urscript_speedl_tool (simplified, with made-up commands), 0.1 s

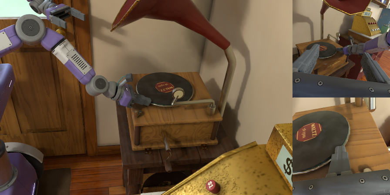R 42 749 974, 87 45 21, 23 0 -97, 0. L -284 521 1224, 80 7 -60, -60 3 -80, 94. Camera 772, 3 60 80, 100 -5 0

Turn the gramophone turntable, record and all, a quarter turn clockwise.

right: speedl(in_tool([0.000, -0.057, 0.008, 0.03, 0.01, 0.02]), a=5)
right: rq_move(255)
left: speedl(in_tool([0.000, 0.000, -0.001, 0.00, 0.00, 0.00]), a=5)
left: rq_move(0)
